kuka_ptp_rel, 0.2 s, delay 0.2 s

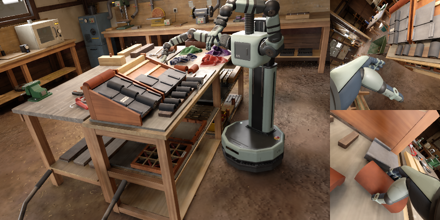R joints 131 62 -45 44 -67 -40 -18, 398 -636 839, -3 17 -99, 99 13 -1, 49, tips 14 9 105, 17 71 106, 3 71 105, -11 71 102. L joints 158 15 53 82 67 -33 -26, 519 117 1147, 0 0 -100, -100 0 0, 81, tips 13 10 103, 18 -89 104, 3 -89 105, -11 -90 102. Torso joints 609. Base. Camera 1565 1206 1516, -46 -77 -44, -81 57 -14

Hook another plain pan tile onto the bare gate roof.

R: PTP_REL {A1 -0.39, A2 0.99, A3 0.58, A4 -0.60, A5 0.13, A6 -0.46, A7 -0.58}
R: GRIP(34.7)
L: PTP_REL {A1 -0.09, A2 0.03, A3 -0.07, A4 -0.08, A5 -0.06, A6 0.01, A7 -0.07}
